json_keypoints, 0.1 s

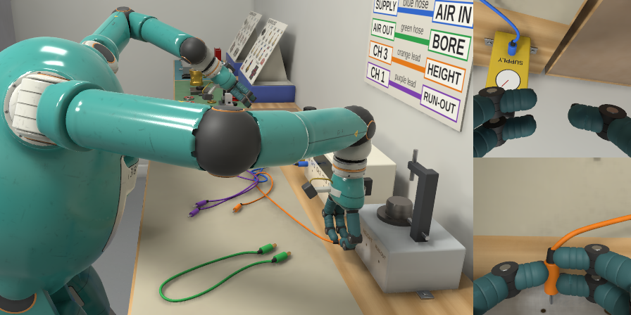R 551 -253 45, 1 2 -100, -6 100 2, 4, tips 0 -11 129, 12 9 130, -12 10 130. L 468 384 174, 70 23 -67, -28 96 4, 23, tips 0 21 130, 12 -19 131, -12 -19 131. Base. Camera 236 -1039 512, 13 93 -34, 99 -13 2
{"right": {"points": [549.8, -255.0, 164.9, 551.6, -264.9, 44.7, 550.1, -241.3, 45.1], "thumb": [0.0, -11.3, 129.1], "index": [11.5, 9.1, 130.2], "middle": [-11.5, 9.8, 130.4]}, "left": {"points": [383.2, 356.6, 254.5, 461.7, 404.6, 174.5, 473.5, 363.5, 172.9], "thumb": [0.0, 20.7, 129.6], "index": [11.5, -19.2, 130.7], "middle": [-11.5, -19.3, 130.6]}, "base": [0.0, 0.0, 0.000]}

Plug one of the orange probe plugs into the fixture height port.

{"right": {"points": [551.1, -257.0, 163.9, 552.4, -265.1, 43.7, 551.2, -245.1, 44.0], "thumb": [0.0, 1.6, 120.1], "index": [11.5, -1.9, 123.7], "middle": [-11.5, -0.8, 124.6]}, "left": {"points": [383.2, 356.7, 254.2, 461.7, 404.7, 174.2, 473.5, 363.5, 172.6], "thumb": [0.0, 21.1, 130.2], "index": [11.5, -19.1, 130.7], "middle": [-11.5, -19.1, 130.7]}}
